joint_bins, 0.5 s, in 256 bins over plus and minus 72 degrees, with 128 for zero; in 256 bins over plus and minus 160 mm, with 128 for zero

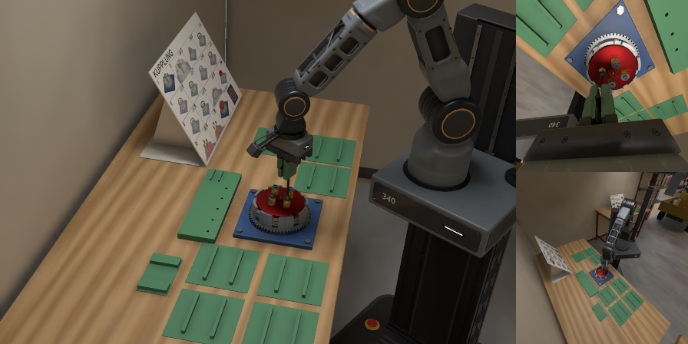R joints 40 17 125 0 39 -41, 335 -235 162, -1 0 -100, 2 -100 0, 4. Torso joints 591. Base. Camera 1421 600 1088, -63 -54 -56, -67 74 4

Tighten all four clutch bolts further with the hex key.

128 130 128 128 126 128 0 128 128 128 128
